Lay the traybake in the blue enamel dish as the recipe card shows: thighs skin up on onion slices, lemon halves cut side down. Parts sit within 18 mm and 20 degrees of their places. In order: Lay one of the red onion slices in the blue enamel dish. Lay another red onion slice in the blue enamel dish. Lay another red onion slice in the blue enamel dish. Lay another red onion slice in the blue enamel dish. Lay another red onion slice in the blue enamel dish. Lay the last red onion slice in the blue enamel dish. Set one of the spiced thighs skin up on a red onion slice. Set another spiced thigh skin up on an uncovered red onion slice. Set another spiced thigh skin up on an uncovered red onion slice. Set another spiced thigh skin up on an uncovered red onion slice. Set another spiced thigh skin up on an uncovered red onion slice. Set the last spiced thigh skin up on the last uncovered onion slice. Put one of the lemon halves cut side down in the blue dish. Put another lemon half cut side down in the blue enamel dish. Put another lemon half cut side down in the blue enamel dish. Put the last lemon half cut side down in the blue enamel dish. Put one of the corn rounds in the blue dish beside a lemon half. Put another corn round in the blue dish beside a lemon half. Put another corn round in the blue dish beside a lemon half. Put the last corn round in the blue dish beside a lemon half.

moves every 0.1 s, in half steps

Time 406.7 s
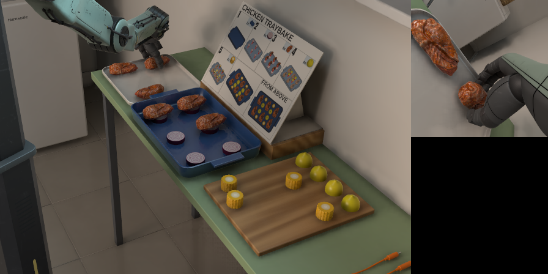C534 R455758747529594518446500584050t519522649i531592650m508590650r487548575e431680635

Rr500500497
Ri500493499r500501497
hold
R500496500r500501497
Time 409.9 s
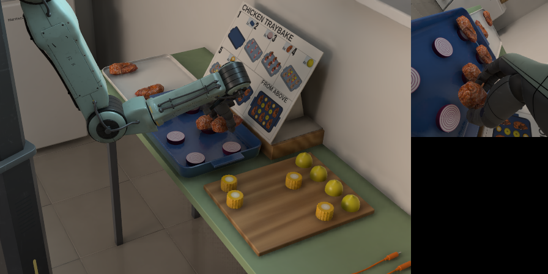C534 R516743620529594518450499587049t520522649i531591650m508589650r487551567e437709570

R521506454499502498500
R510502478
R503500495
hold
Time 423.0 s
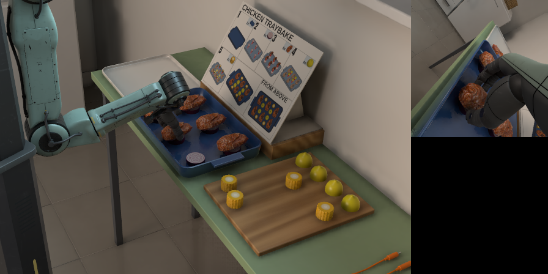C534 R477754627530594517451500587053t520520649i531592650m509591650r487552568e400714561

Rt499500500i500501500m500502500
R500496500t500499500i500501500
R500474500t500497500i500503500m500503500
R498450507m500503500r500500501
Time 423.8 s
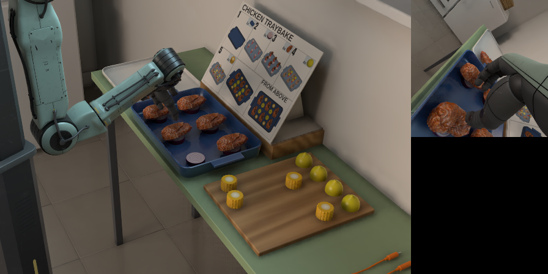C534 R472742641530594516452500588060t520517649i531595650m509596650r487549576e405714563

R465494605498502510500r500500504
R466498606496502514500
R469498607493500519500
R469500607489500525500
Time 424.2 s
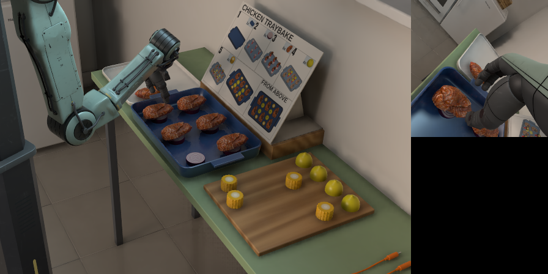C534 R464742664520597510453500588060t520517649i531595650m509596650r487549579e416713574

R471502605486502530500
R472506601486502533500
R476510593486502533500
R480514579486502530500
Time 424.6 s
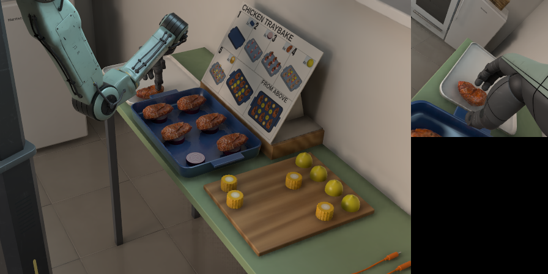C534 R457743686497600498454501589060t520517649i531595650m509596650r487549579e428707594

R486518558491502523500
R491522539494502515500
R494514518496500508500
R498504504
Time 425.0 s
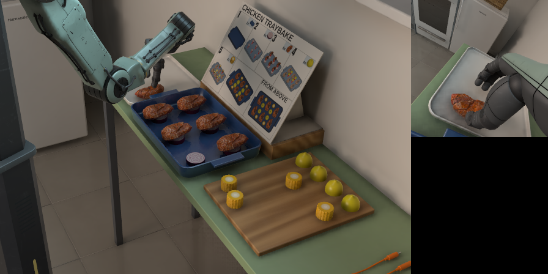C534 R454747695485598491455501589060t520517649i531595650m509596650r487549579e433701604

hold
hold
R500500500
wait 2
R501500502
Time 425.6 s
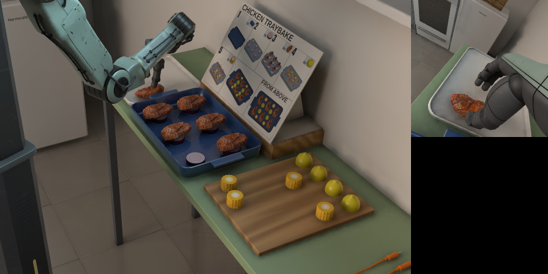C534 R454747695485598492455500589060t520517649i531595650m509596650r487549579e433701604

hold
R500500500
hold
hold
R500520500t500498500i500503500m500502500
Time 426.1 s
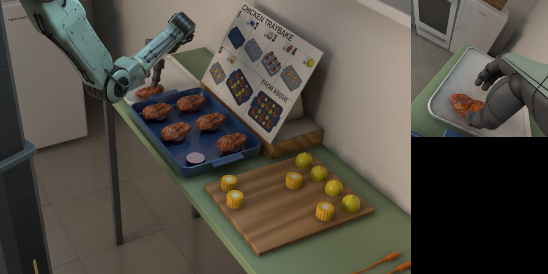C534 R454747695485598492455500589060t520517649i531595650m509596650r487549579e433701604

R500538500
R500538500500502500500
R498528501
R495516507
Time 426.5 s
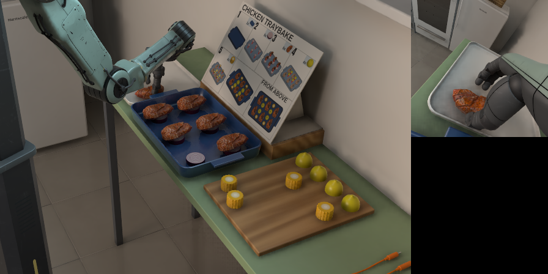C534 R454755695484598492455501590064t520515649i531598650m509598650r487549579e433702604

R493504511
R495502509
R498504504
R501508502t499500500
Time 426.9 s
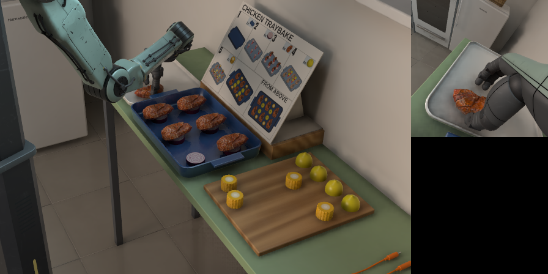C534 R453755697485598492456501590065t520513649i531598650m509598650r487549579e433701605

R500512500
R500512500t499501500
R498508501t500502500
hold
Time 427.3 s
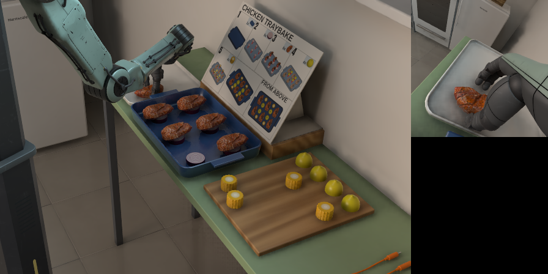C534 R453758697485598492455501590066t519513649i531598650m509598650r487549579e433701605

hold
R500500500t500502500
hold
Rt500501500i500498500m499498500
Ri500494500m499494500
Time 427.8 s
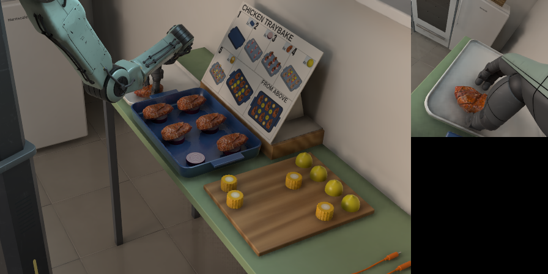C534 R453758697485598492455501590064t519514649i531597650m508597650r487549579e433701605

Ri500491500m500491500
Ri500490500m500490500
Ri499495500m500495500
Ri499495500m500495500
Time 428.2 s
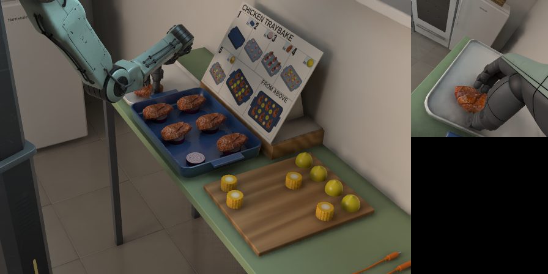C534 R453758697485598492455500590054t519514649i530587650m508586650r487549579e433701605

Rt500503500i499500500m500499499
Rt500508500i500498500m500497499r500500498
Rt501513499i500497499m500496498r500500496
Rt501513499i500496499m500494498
Rt500514499i500494499m500491498r500500497
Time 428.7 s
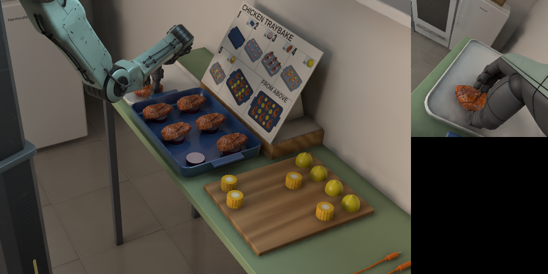C534 R453758697485598492455501590049t520517649i530585649m508586650r487549576e433701605

Rr500500497
Rr500500497
Rr500500497
Rr500501497
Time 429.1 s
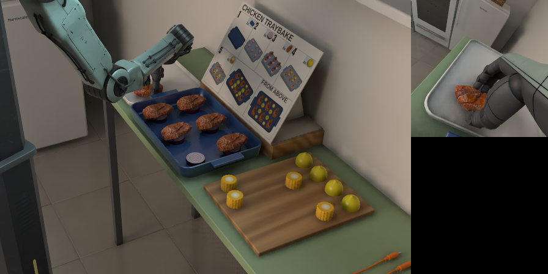C534 R453758697485598492455501590049t520517649i531584650m508586650r487549572e433701605

hold
R502496499r500501497
R502474496500502500500
R504450489502508499500
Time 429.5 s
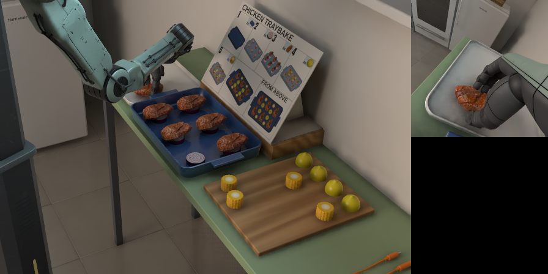C534 R453755697485598492456501590049t520517649i531584650m508586650r487550569e432701604

R509444474499524496500r499502498
R517448457495538494500
R519452448495544494500
R523462440495554491500
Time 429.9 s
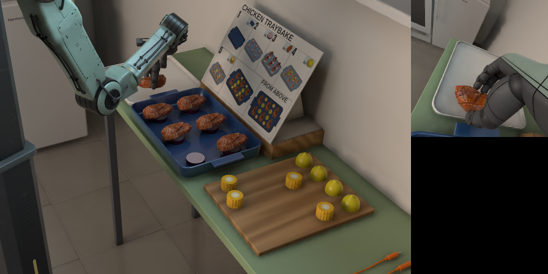C534 R456744688487599494480503598049t520517649i531584650m508586650r486552567e427707594

R528474430494564490500
R530484423497568490500
R530490420497570490500
R530496420497570490500
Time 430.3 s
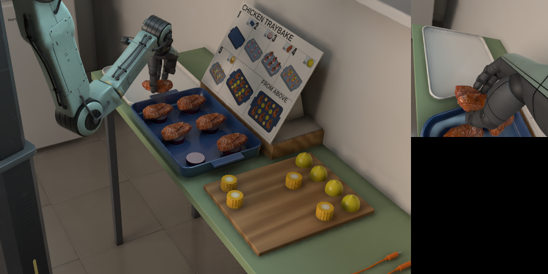C534 R463739672492600497531505595049t520517649i531584650m508586650r486552567e416712578

R531500422497570490500
R531502422498572491500
R531500422498572491500
R531500422499570490500
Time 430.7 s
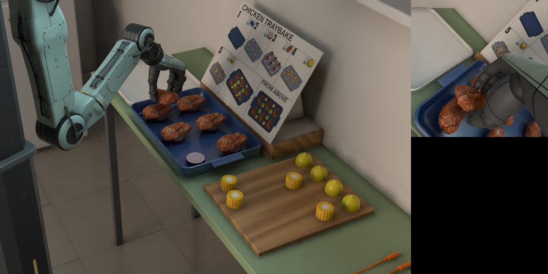C534 R470739655497600500576502564049t520517649i531584650m508586650r486552567e407714566

R531502422501570492500
R531502422502572493500
R531502422502572493500
R530502423502572493500
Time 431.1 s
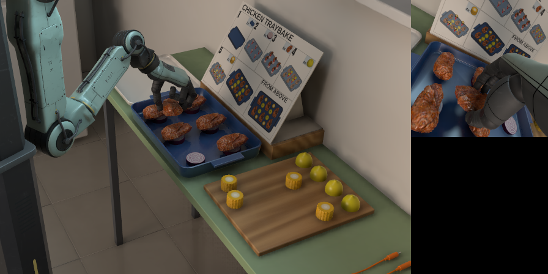C534 R477739637502600504599497515049t520517649i531584650m508586650r486552567e402714559

R530500423503572495500
R531502422505572496500
R533504421505572496500
R531504422507570496500
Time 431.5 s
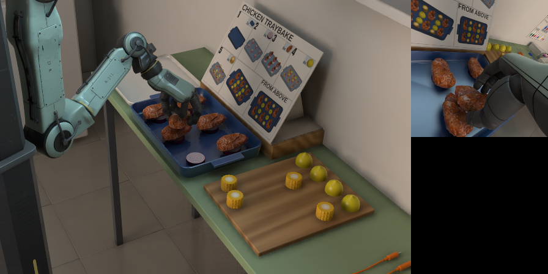C534 R484739620508599506592495461049t520517649i531584650m508586650r486552567e402714559

R530506423507570496500
R528510427506566498500
R527512436507560499500
R522518448507548499500
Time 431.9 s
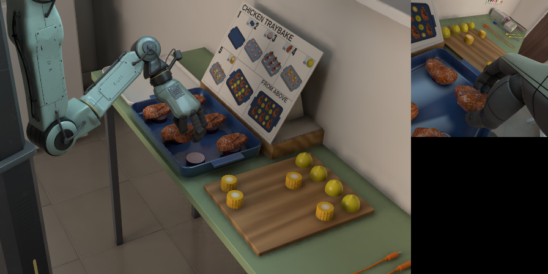C534 R490741604513599509562499422049t520517649i531584650m508586650r486552567e404714562

R516518463504534499500
R507512481500518500500
hold
hold
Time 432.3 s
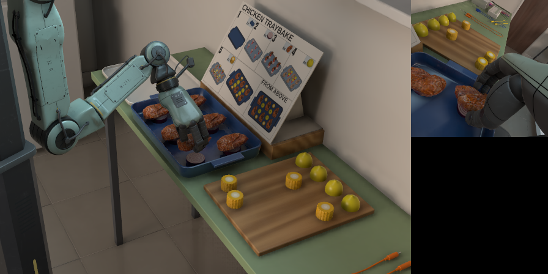C534 R492744599515598509549500413049t520517649i531584650m508586650r486552567e405714563

R500500500
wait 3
Rt501514498
R499498498
hold
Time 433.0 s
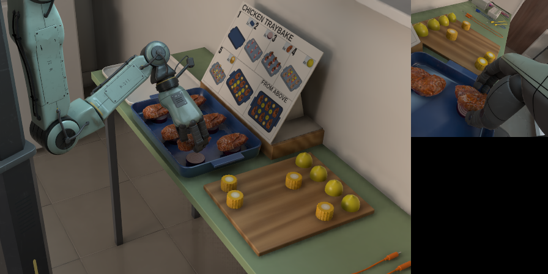C534 R492744599515599508549500413049t520517649i531584650m508586650r486552567e405714563

hold
R500500500
R502512499
R503532495
R504542492500502500500
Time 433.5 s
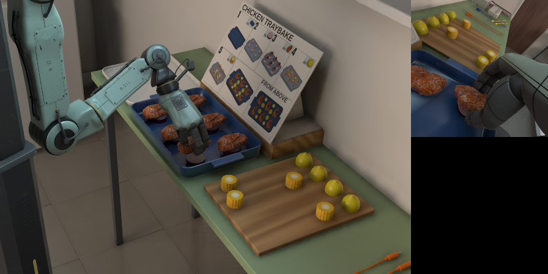C534 R493747598515599508549500413049t520517649i531584650m508586650r486552567e404714562

R502538496
R500526500
hold
hold
